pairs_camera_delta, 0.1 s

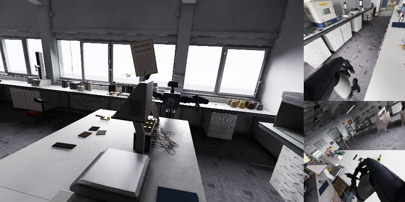R -62 -393 1867, 23 61 -76, -97 9 -22, 1, tips 18 34 106, 19 57 108, 6 44 64, -10 43 56, -22 42 51. L 608 147 1775, -49 87 0, -60 -33 72, 7, tips 18 -31 106, 18 -63 108, 7 -44 74, -10 -40 66, -22 -39 59. Base. Camera 761, 7 -97 -25

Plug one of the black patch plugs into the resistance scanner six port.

R: position x=+0 y=+0 z=+0 rotation rx=+0.1 ry=-0.1 rz=+0.0 grip=-1 thumb thumb_x=+1 thumb_y=+4 thumb_z=-2 index index_x=+1 index_y=-4 index_z=-2 middle middle_x=+0 middle_y=+0 middle_z=+0 ring ring_x=+0 ring_y=+0 ring_z=+0 little little_x=+0 little_y=+0 little_z=+0 | L: thumb thumb_x=-1 thumb_y=+0 thumb_z=+0 index index_x=+0 index_y=+0 index_z=+0 middle middle_x=+0 middle_y=+1 middle_z=+0 ring ring_x=+0 ring_y=+0 ring_z=+0 little little_x=+0 little_y=+0 little_z=+0 | base forward=+0 left=+0 turn_left=+0.0
